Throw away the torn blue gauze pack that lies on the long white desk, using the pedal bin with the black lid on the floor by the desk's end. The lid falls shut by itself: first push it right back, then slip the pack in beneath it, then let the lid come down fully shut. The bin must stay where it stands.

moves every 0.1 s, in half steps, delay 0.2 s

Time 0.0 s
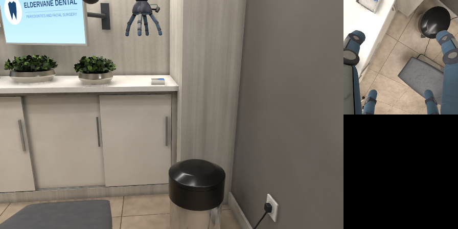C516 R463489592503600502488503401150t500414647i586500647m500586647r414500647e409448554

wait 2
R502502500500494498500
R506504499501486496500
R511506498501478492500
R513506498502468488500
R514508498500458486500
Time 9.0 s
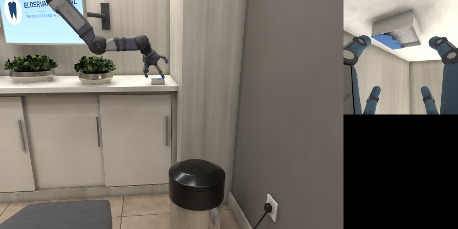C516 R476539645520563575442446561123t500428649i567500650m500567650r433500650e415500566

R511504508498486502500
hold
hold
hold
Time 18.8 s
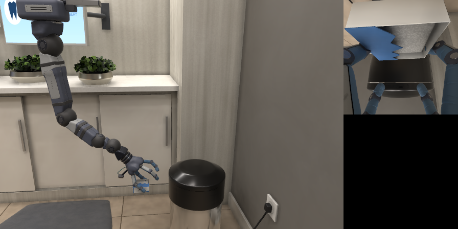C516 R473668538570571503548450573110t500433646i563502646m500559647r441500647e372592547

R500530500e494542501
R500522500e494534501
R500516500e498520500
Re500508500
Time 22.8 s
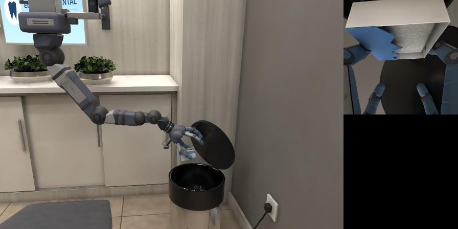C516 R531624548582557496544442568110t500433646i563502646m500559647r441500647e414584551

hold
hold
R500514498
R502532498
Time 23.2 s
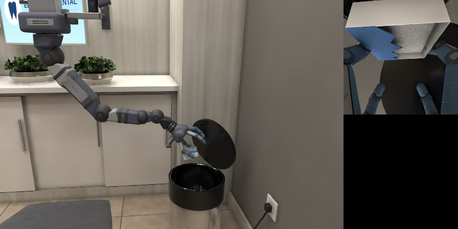C516 R533624549582557495545442568110t500433646i563502646m500559647r441500647e414584552

R503546496
R503556496
R501558496498500498500
R501554496
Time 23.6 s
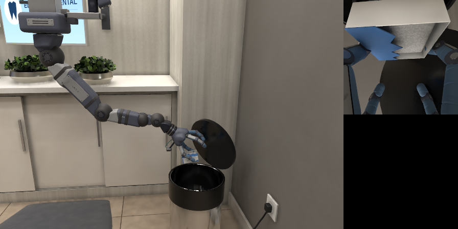C516 R533631549582557495545442568110t500433646i563502646m500559647r441500647e417582551

R500542498
R502530498t500501500i498498500
Ri499499500
R500504500t500499500i501500500
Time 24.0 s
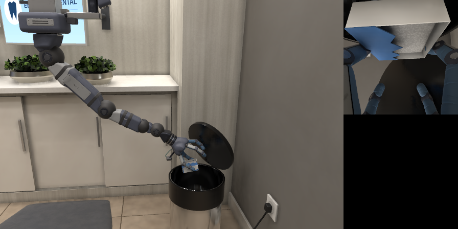C516 R533642548583556495544442569110t500433646i563502646m500559647r441500647e422577551

Rm500501500r499500500
Rt500499500i501500500m500502500r498500500
Rt500499500i501500500
Rt500497500i503500500m500505500r496500500
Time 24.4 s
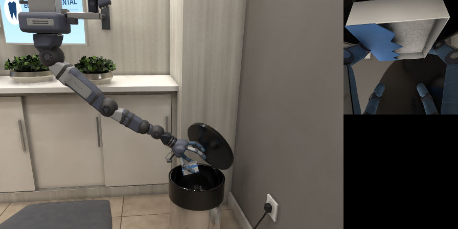C516 R533643548582556495544442568112t500431646i564503646m500559647r441500647e422577551

Rt500495500i506499500m500511500r491500500
Rt500494500i509498500m500516499r488500500
Rt500497500i506498500m500516499
Rt500500501m500512498
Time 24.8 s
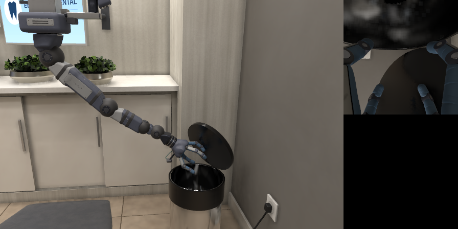C516 R533643548582557495544442569123t500428646i568502646m500566647r434500647e422577551

Rt500501500
Rt500501500
Rm500501500
Rm500499500
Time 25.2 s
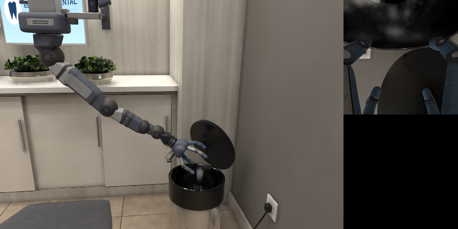C516 R533643548582557495544442568136t500427647i573501647m500579646r428500647e422577551

Rm500498500
Rm500496501
Rm500495501
hold
hold
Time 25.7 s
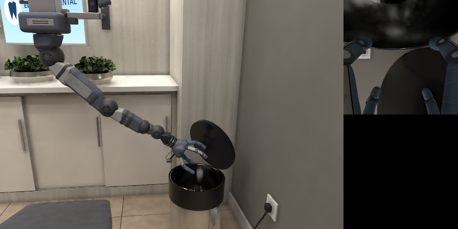C516 R533643548582557495544442569133t500427647i573501647m500576646r428500647e422577551

hold
R486494489500498500500
R465486478
R439480463502496502500
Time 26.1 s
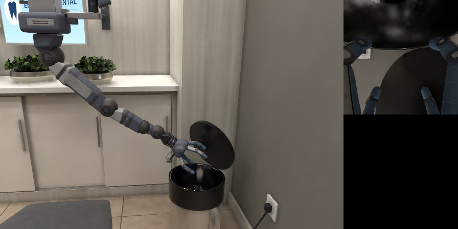C516 R533642547582556495544442569131t500427647i573501647m500573647r428500647e420579551

R427474455501494504500
R420478446499492504500
R416490443500492502500
R413508440502494502500
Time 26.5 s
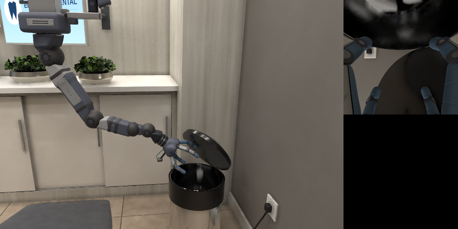C516 R517638538581559499543443570130t500427647i573501647m500573647r428500647e401592545

R416524443501494504500
R429542451499494504500
R446560462499496504500
R460576475501498504500
